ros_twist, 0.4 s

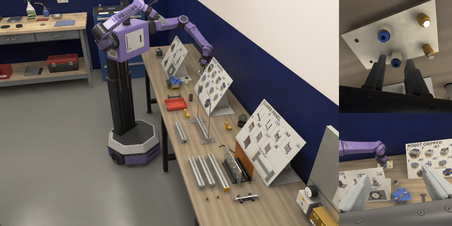R 389 48 560, 47 67 -57, 82 -57 0, 94. L 479 438 49, -18 -7 -98, 33 -94 0, 36. Base. Camera 1741 -1558 1138, -53 65 -54, 78 63 -2

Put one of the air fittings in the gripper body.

right_twist: {linear: {x: 0.000, y: 0.000, z: 0.000}, angular: {x: 0.00, y: 0.00, z: 0.00}}
right_gripper: {position: 0.094}
left_twist: {linear: {x: 0.000, y: 0.000, z: 0.000}, angular: {x: 0.00, y: 0.00, z: 0.00}}
left_gripper: {position: 0.000}
cmd_vel: {linear: {x: 0.000, y: 0.000}, angular: {z: 0.000}}
